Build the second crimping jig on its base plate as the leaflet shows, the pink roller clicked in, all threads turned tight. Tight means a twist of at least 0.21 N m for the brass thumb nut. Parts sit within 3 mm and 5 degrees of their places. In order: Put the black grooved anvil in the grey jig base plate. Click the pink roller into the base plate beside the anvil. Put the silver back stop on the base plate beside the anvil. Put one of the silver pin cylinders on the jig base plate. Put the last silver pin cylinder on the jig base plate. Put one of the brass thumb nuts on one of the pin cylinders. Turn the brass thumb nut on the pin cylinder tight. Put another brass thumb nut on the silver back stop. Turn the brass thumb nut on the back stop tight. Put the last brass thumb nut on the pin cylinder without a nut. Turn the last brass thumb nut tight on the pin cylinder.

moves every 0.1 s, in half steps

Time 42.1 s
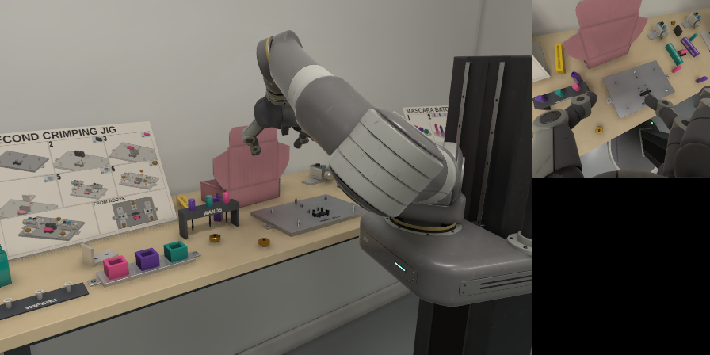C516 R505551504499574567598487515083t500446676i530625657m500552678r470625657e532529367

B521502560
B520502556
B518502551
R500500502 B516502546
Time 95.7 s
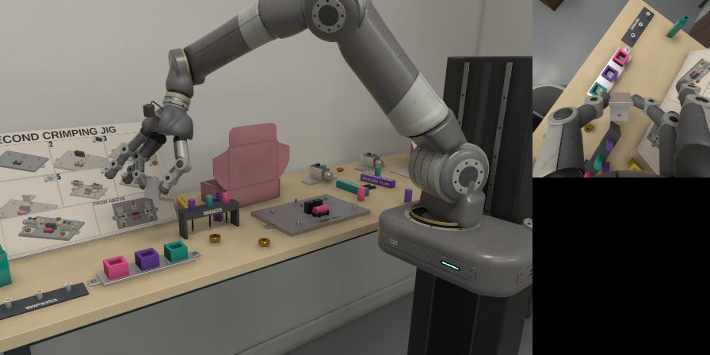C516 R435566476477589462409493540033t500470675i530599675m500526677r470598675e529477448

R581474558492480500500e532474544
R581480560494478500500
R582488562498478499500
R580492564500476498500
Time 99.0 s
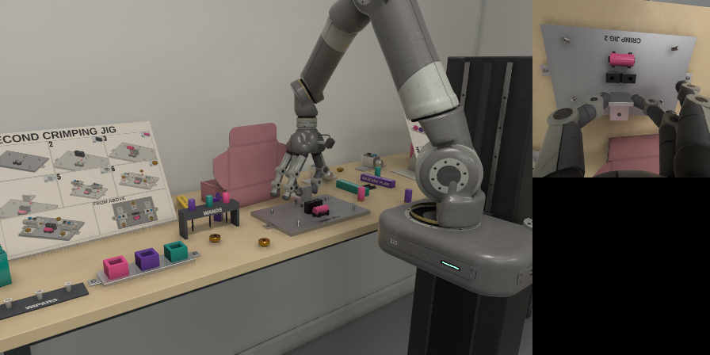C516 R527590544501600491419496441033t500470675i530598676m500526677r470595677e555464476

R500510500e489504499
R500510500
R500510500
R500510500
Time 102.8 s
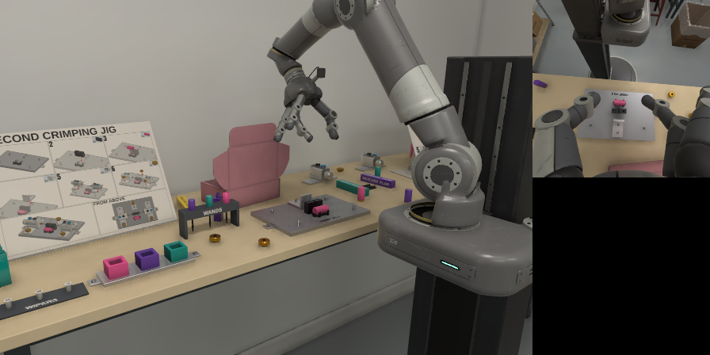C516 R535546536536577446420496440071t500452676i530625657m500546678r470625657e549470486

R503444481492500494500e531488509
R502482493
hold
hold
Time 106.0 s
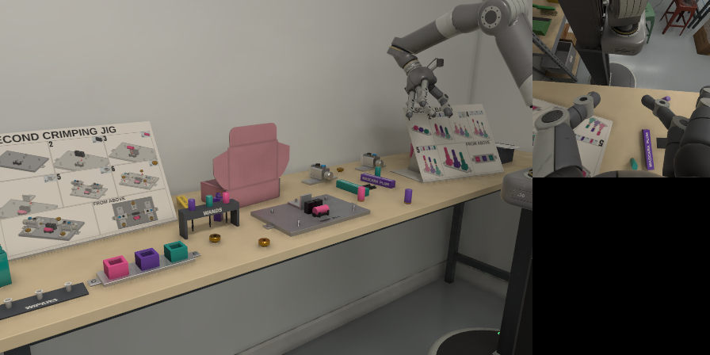C516 R647542614537574444419495441071t500452676i530625657m500546678r470625657e664468566

B481500500
B489500500
hold
hold
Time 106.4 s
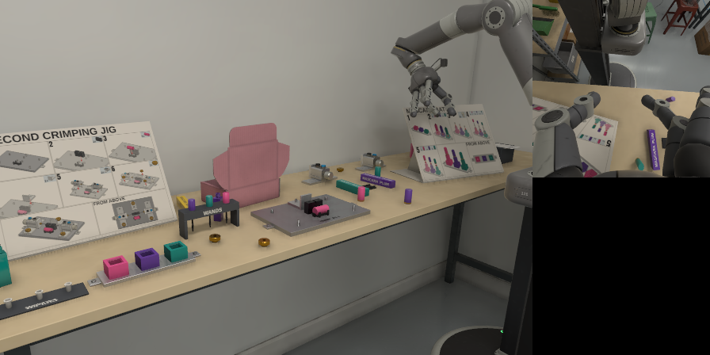C516 R651542616537574444419496441071t500452676i530625657m500546678r470625657e668468569

hold
hold
R483484529510496508500
R463466559521492517500
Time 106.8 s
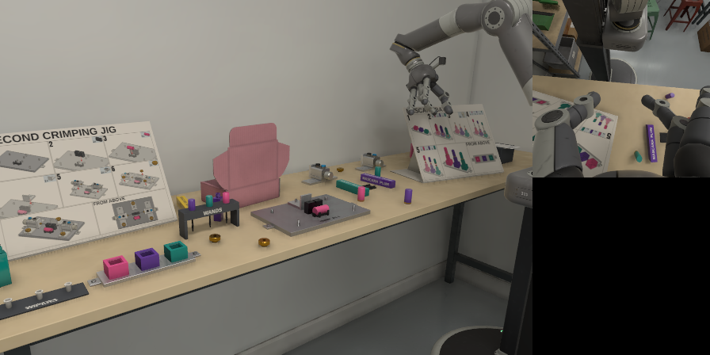C516 R648539621535579449421495439071t500452676i530625657m500546678r470625657e668469569

R457458568526494522500
R457456567528498522500
R455462569530502521500
R453472574529504524500
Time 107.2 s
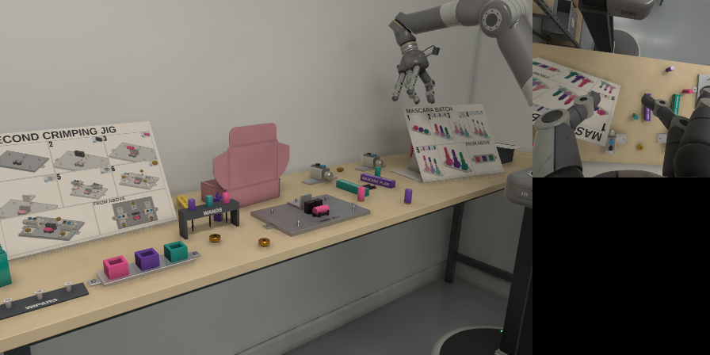C516 R637531636521592467422496438071t500452676i530625657m500546678r470625657e667470571

R451480583526504522500
R452486586521504517500
R455500590515504511500
R456518589508502506500
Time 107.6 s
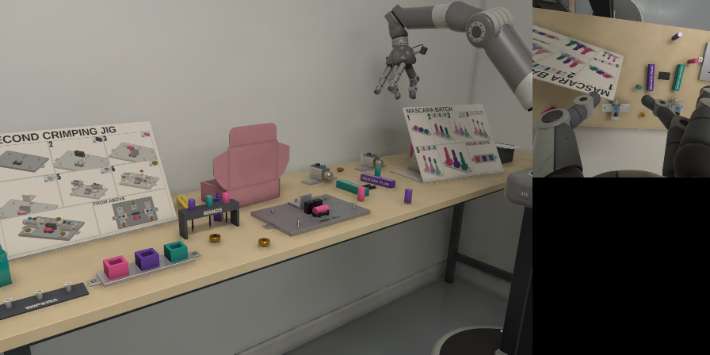C516 R627530655511597479421495439071t500452676i530625657m500546678r470625657e663476580

R460542580505500505500
R462562569
R463574557
R463584551503500503500
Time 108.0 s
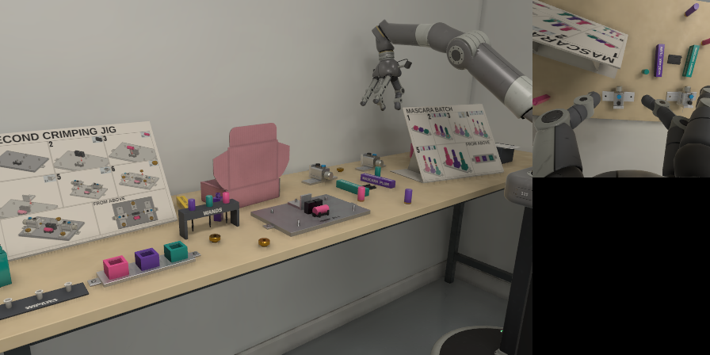C516 R618544670509597480421495439071t500452676i530625657m500546678r470625657e656492596

R464588544505500505500
R466588537505500505500
R468590535505500505500
R469592533507500504500
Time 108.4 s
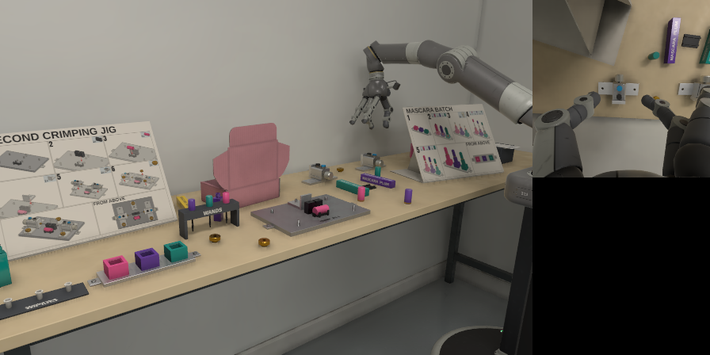C516 R611564678507598483421495439071t500452676i530625657m500546678r470625657e653503603

R474586527507500504500e481530507
R478576520505500505500e483528504
R485566514e488518503
R492554508e492512502
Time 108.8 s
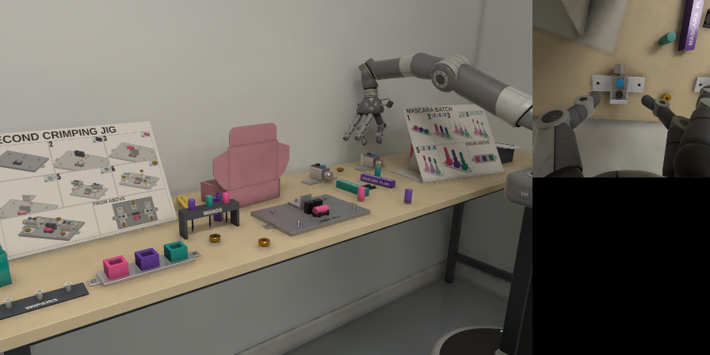C516 R607580682505599485421495439071t500452676i530625657m500546678r470625657e649510605

R495530503
R498510500502498501500
hold
hold
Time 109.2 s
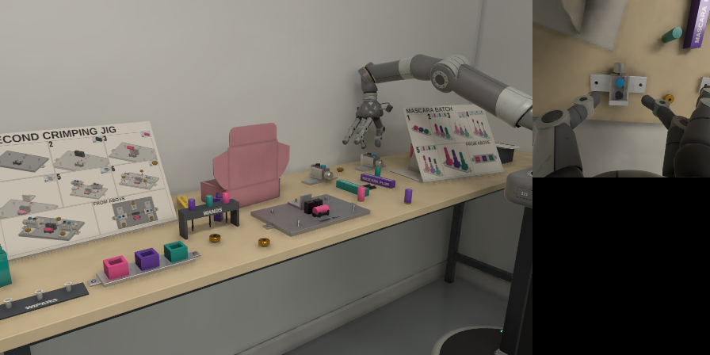C516 R606582682505599486422495438071t500452676i530625657m500546678r470625657e648510604

hold
R504526499t500504500m500496500
R509550494t500505500m500495500
R507560494
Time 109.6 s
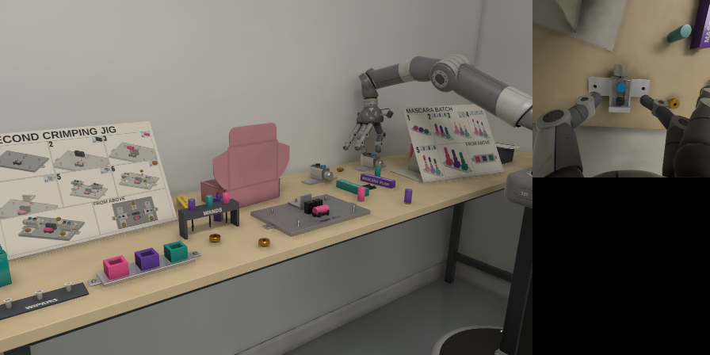C516 R607590681505599486422495438065t500455676i530625657m500543678r470625657e648510604

R503554497t500505500m500495500
R502544500t500505500m500495500
R500530500t500505500m500495500
R500514500t500505500m500495500
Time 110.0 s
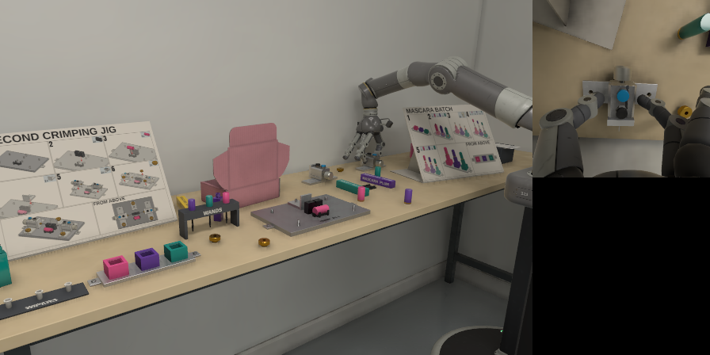C516 R607598681505599486422495438055t500459676i530625657m500538678r470625657e647511604

R500504500t500505500m500495500
Rt500505500m500495500
R500502500t500505500m500495500
Rt500505500m500495500
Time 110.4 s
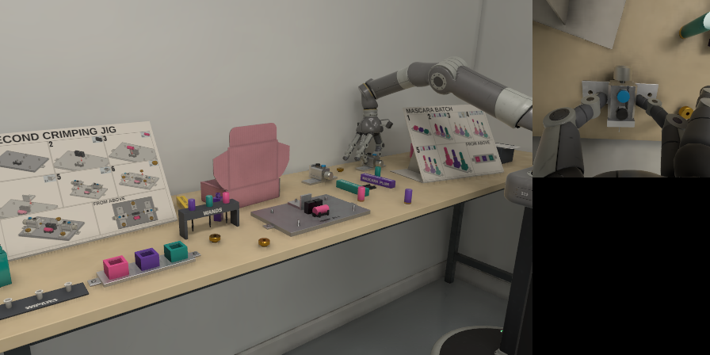C516 R607599681505599486422495438046t500464676i530625657m500533678r470625657e647512604

Rt500505500m500495500
Rt500505500m500501500
Rt500501500m500499500
R500496498498500500500t500516495i500497503m500474491r500498502
R498476492498502499500t500531487i500494505m500451476r500494505
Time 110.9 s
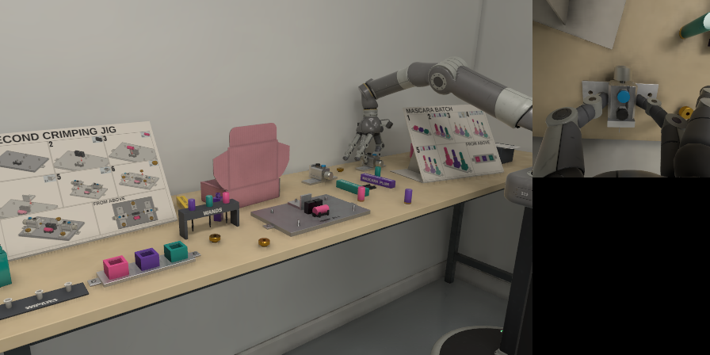C516 R607598681505599486422495438040t500467676i530625657m500530678r470625657e647512604

R496456484497504497500t500543478i500493506m500439461r500493506
R489442466492508494500i500492506m500441462r500492506
R484444446487512491500t500543479i500492506m500440462r500492506
R478454429483518488500i500492506r500492506
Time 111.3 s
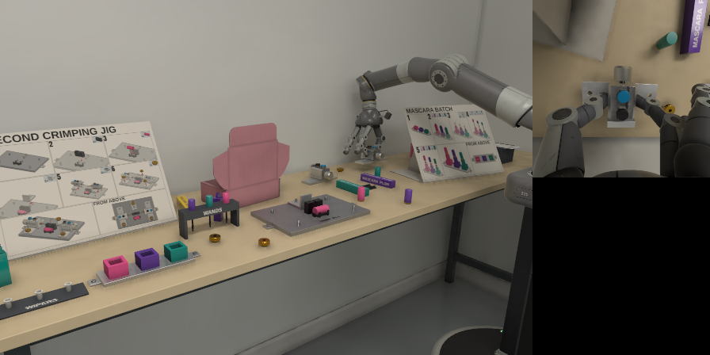C516 R606590676507598481419495442036t500469675i530617664m500529677r470617664e646509602

R475460416478522487500i500492505m500439461r500492505
R471468408479524489500i500492505r500492505
R470476404479524489500i500492505r500492505
R469480403477524491500i500492505r500492505
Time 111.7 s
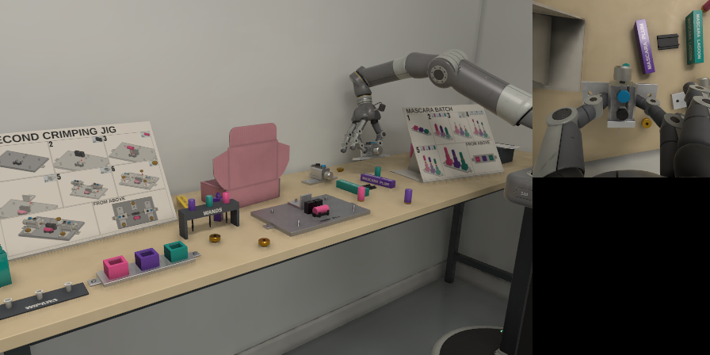C516 R599582654511592464409495459036t500469675i530606671m500529677r470606670e643506596

R470484404480526493500i500492505r500492505e484478463
R468486405482526494500
R465486402483526496500
R465488404484526496500
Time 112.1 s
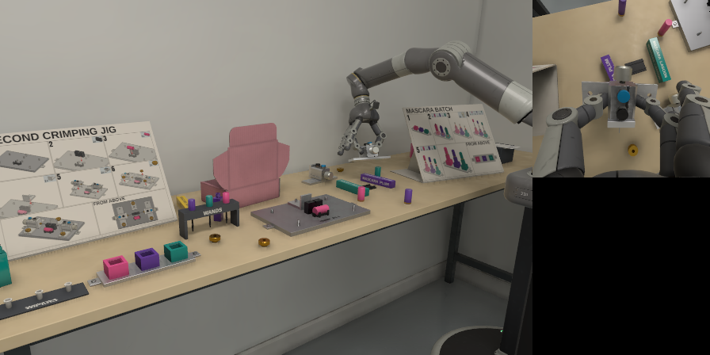C516 R593579635507587451403494476036t500469675i530599675m500529677r470599675e640499586

R466490405487526497500i500500499r500500499
R462490405491526498500
R460490405492526500500e494464434
R458490407494524501500i500497501r500496501
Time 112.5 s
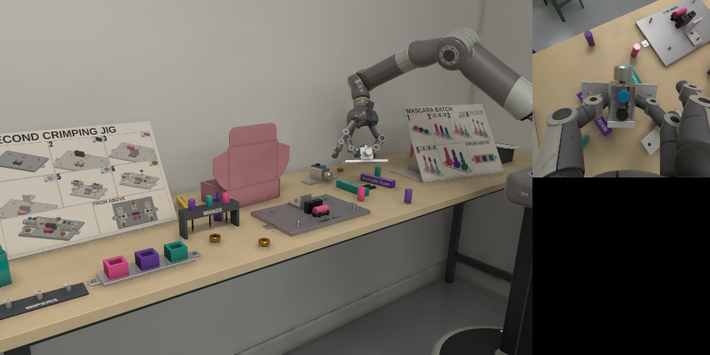C516 R584578614498583444400495496036t500469675i530598675m500529677r470598675e639491573

R457492410496524501500
R455492410498526500500
R453492411498526500500
R451492411500524500500
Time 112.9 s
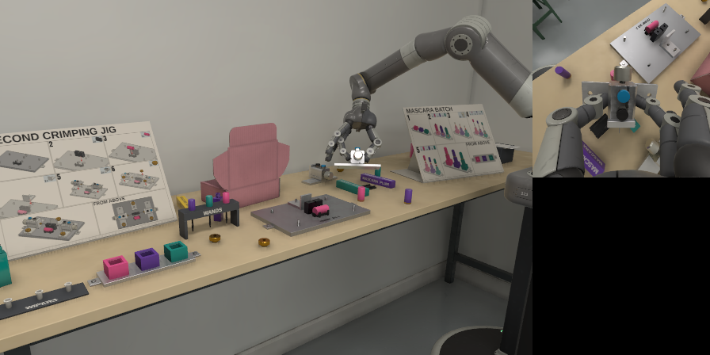C516 R574577594486581443401495516036t500469675i530595676m500529677r470595676e639484558

R449494414502524500500e502482427
R446494415504524499500
R441494414506524499500
R440494416506524499500
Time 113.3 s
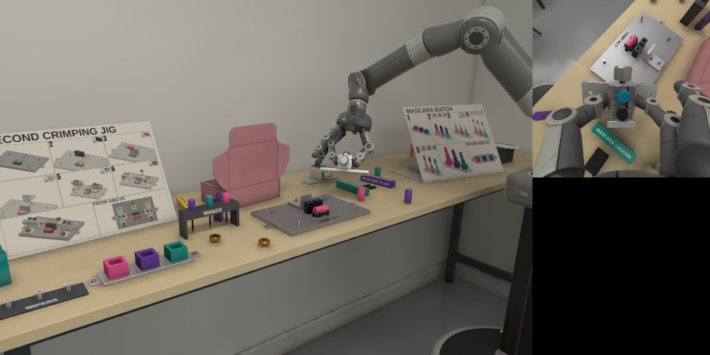C516 R560576572476583449407495537036t500469675i530595676m500529677r470594676e640480542

R438494419508524498500
R437496421511524495500
R433498422513524493500e493514421
R431500423515526492500e486526419
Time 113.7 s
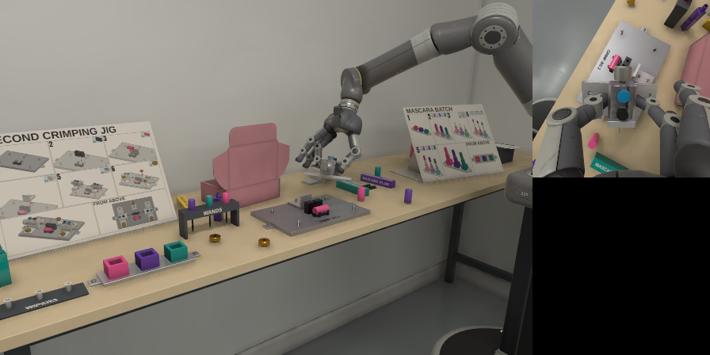C516 R545576555471587461415496553036t500469675i530595676m500529677r470594676e639482526

R427500422516526492500
R425500424516524490500
R424504428517524487500
R423510431519526485500
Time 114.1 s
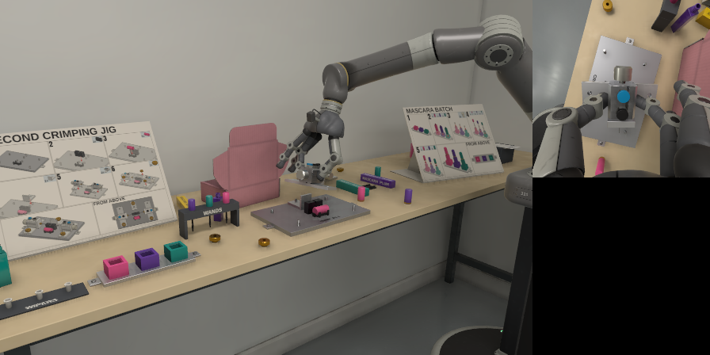C516 R531576540472593475425496566036t500469675i530595676m500529677r470594676e634492511

R425514432516524483500
R436522442515522484500
R445530454513518486500
R463538466508512492500
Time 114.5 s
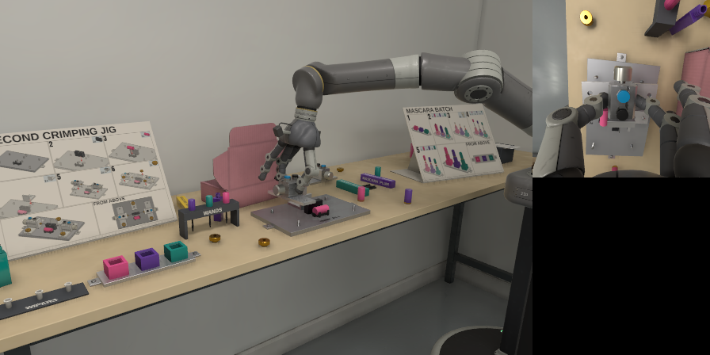C516 R514582525484598493439495579036t500470675i530595676m500529677r470594676e622512507

R479542481503506497500
R490524492502504500500e489530497
R497504497
hold
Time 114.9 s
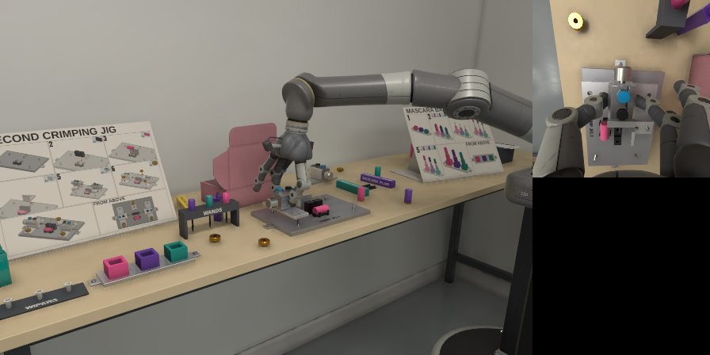C516 R511589522486599496442495581036t500469675i530595676m500529677r470594676e618520507

hold
R500496502
hold
hold
hold
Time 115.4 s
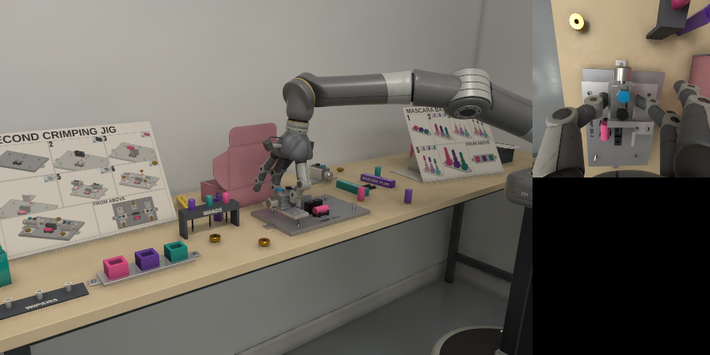C516 R511589522486599496442495581036t500469675i530595676m500529677r470594676e618520507

hold
R500496502
R500494502
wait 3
R502498500
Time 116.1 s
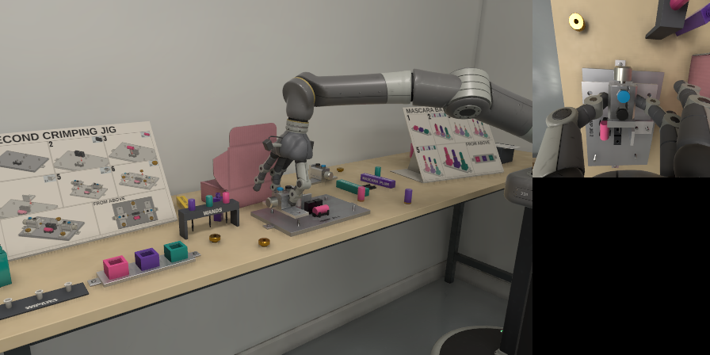C516 R511588523486599496442495581036t500469675i530595676m500529677r470594676e618519507

R502500500500500502500
R501502498
R501504498
R502508500
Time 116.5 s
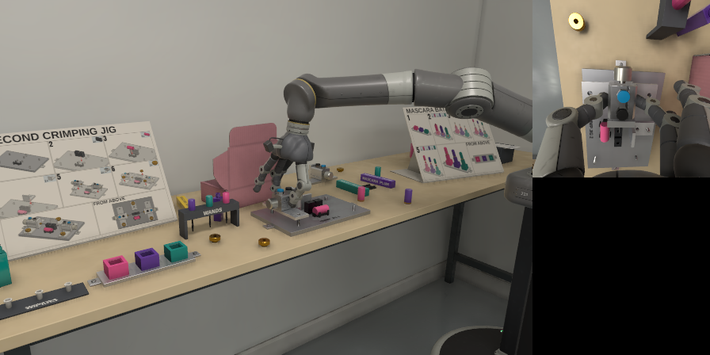C516 R511589522485599496442494581036t500469675i530595676m500529677r470594676e619519506

R502508500
R502508500
R500506500
R500506500
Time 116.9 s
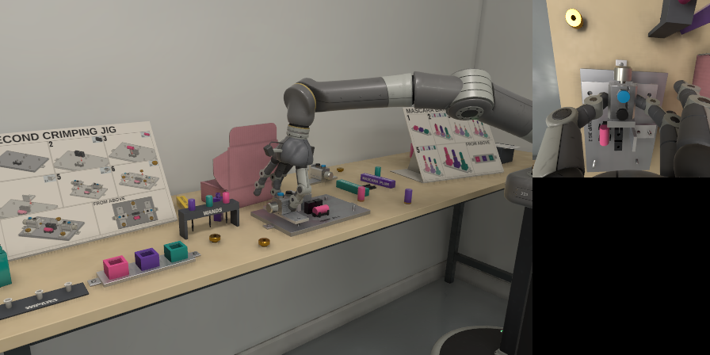C516 R511592522485599496442494581036t500469675i530595676m500529677r470594676e619520506

R500506500
R502508500
R502508501
R502508501
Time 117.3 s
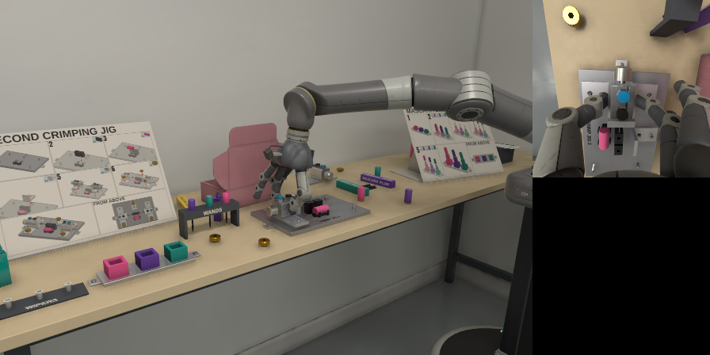C516 R511595522485599496442494581036t500469675i530595676m500529677r470594676e618521505

R500506500
R500504500
R502502500
hold
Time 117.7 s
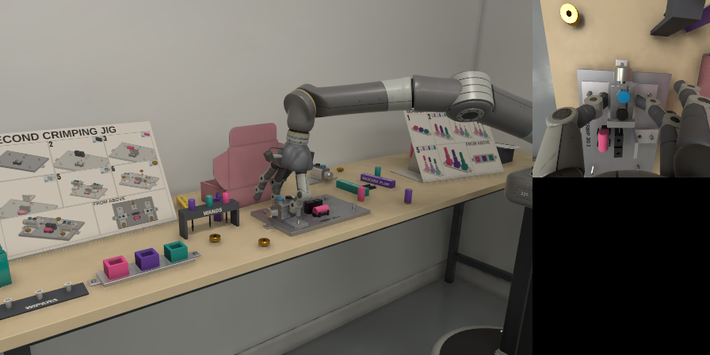C516 R511596522485599496442494581036t500470675i530595676m500529677r470594676e618521505

hold
R500500500t500534486m500448472
R500502500t500514496m500478493
Rt500499500m500500501
Rt500498500m500501500
Rt500497500m500502500
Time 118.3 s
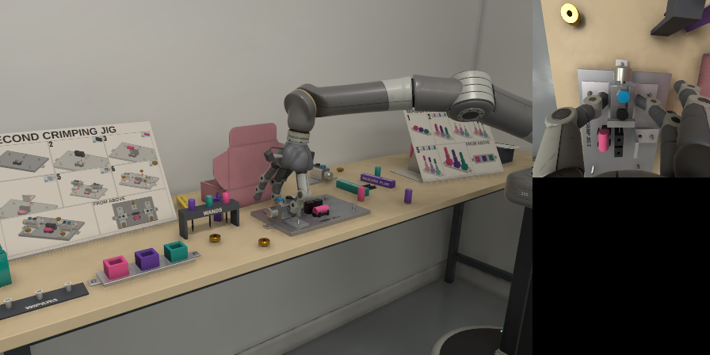C516 R511596522485599496442494581041t500467675i530595676m500531678r470594676e619521505

Rt500496500m500503500
Rt500488500i500513493m500512499r500513494
Rt500484501i500520489m500515500r500520489
Rt500488501i500520488m500512500r500517490
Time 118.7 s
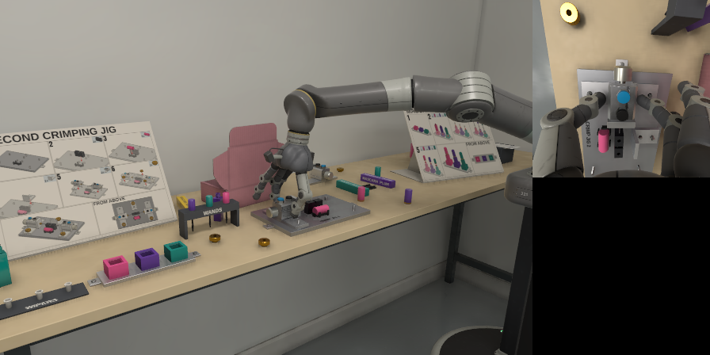C516 R511596522485599496442494581053t500461675i530601673m500537678r470600674e618521505

Ri500517488m500506500r500516489
Ri500511491r500512491
R506482509497504505500i500508493
R520450522493512512500i500505496r500506495
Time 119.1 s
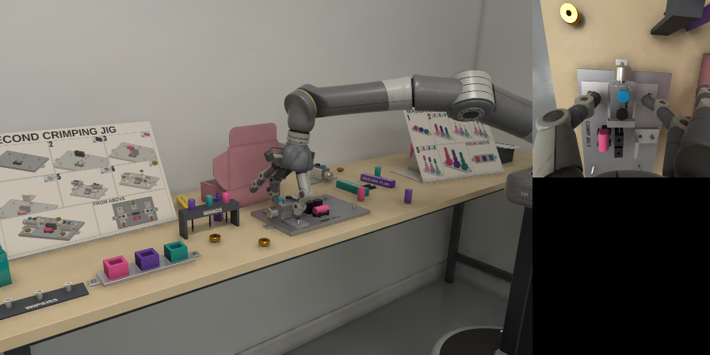C516 R512595523483599496443494582071t500452676i530622659m500546678r470621660e619519504

R534436535488518519500r500504497
R540450544487520524500
R541472547487522524500e556430476
R541482549487524524500e551442481
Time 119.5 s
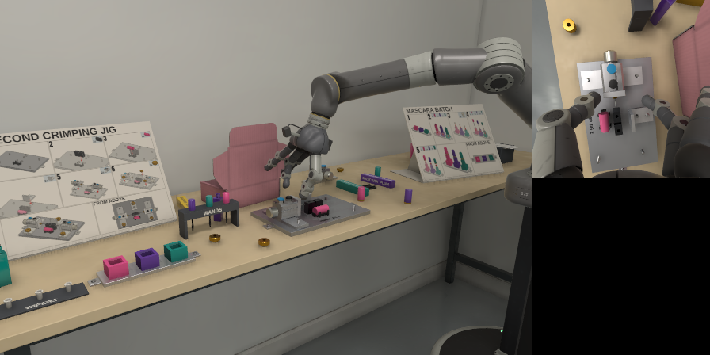C516 R518585531468594491455494589071t500452676i530625657m500546678r470625657e631502499

R540486554490526525500
R541490558492526525500
R542492562493526522500
R541494566495528522500
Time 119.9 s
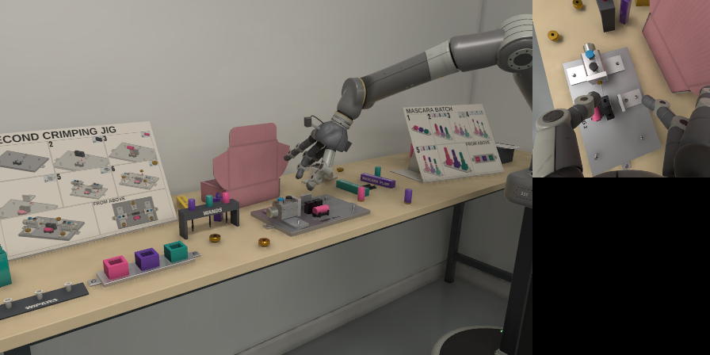C516 R527582543449586491474494596071t500452676i530625657m500546678r470625657e642490498

R538496571499532519500e528476495
R536498578500534515500e518488491
R533498582501534512500e509496496
R531500591501536510500e499502496
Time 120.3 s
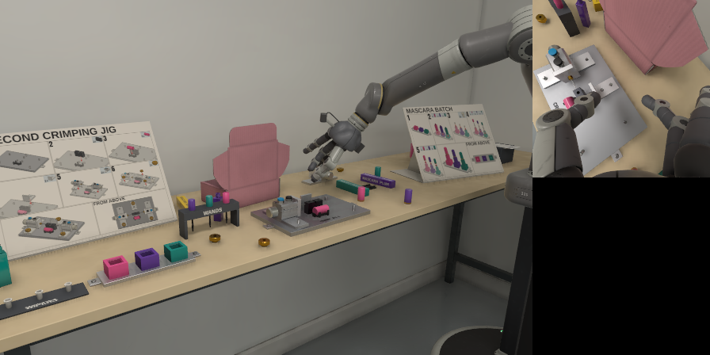C516 R535581559437578504499494600071t500452676i530625657m500546678r470625657e646486498

R528502594502536508500e489510497
R525502599501536506500e481518499
R523502599501536506500
R520500602503536505500
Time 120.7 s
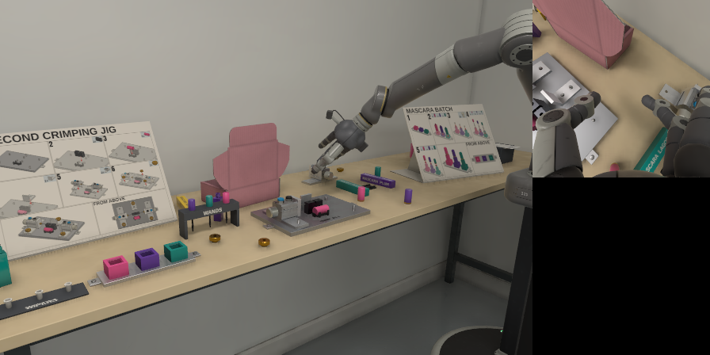C516 R542581584437574524530495595071t500452676i530625657m500546678r470625657e643489498

R517496599503536505500
R515494601503536505500
R515492601503536503500
R513488600502536500500
